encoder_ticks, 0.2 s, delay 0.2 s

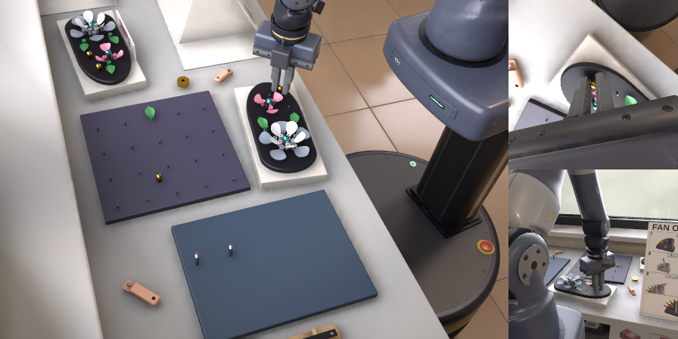R joints 18 44 113 0 23 -61, 380 -106 55, 0 0 -100, -68 73 -1, 10. Torso joints 540. Base. Camera 863 580 815, -35 -53 -77, -88 47 7
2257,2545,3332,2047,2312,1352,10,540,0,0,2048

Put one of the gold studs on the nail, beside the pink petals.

2257,2552,3330,2049,2305,1350,0,540,0,0,2048
